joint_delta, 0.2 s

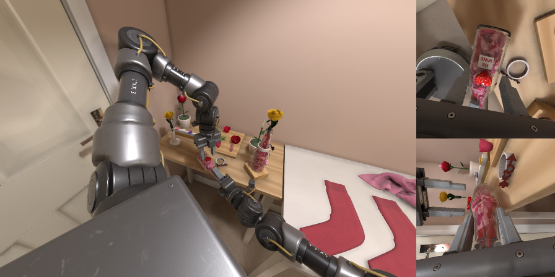R joints 60 -13 -109 83 14 -18 -45, 359 359 52, 12 98 -16, 30 -19 -93, 37. L joints -34 122 16 128 -55 10 47, 368 442 95, -3 -4 -100, 99 -13 -2, 47. Torso joints 620. Base. Head 54 39. Camera 100 70 567, 46 63 -63, 81 -59 0

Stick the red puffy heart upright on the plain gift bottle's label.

R501500501500496497502491 L477509510501513490512500 B500500500
